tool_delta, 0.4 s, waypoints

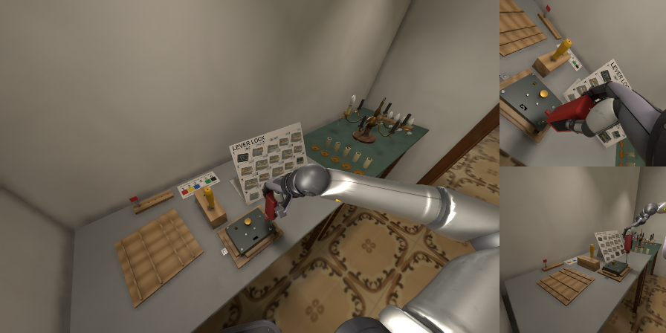R 73 446 318, 2 100 0, -58 2 82, 36, tips 13 14 104, 18 62 105, 4 63 105, -10 63 102. Base. Camera 1512, 0 68 73, 100 0 0

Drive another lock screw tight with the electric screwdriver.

R500499505501500500485t504538485i499479494m500489497r500496499 B500500500
